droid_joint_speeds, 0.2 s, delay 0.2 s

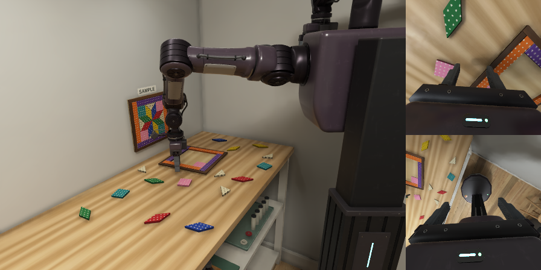R joints 164 12 -109 109 -57 68 -164, 305 28 471, 0 0 -100, 0 -100 0, 110. L joints 57 105 -93 98 -54 4 0, 246 585 47, 0 0 -100, 99 12 0, 59. Torso joints 765. Base. Camera -733 400 528, 94 7 -33, 6 -100 -4

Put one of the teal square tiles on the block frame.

[0.00, 0.00, 0.00, 0.00, 0.00, 0.00, 0.00, 0.00, 0.00, 0.08, -0.27, -0.58, 0.18, 0.37, 0.68, 0.46, 0.000, 0.000, 0.000, 0.00]
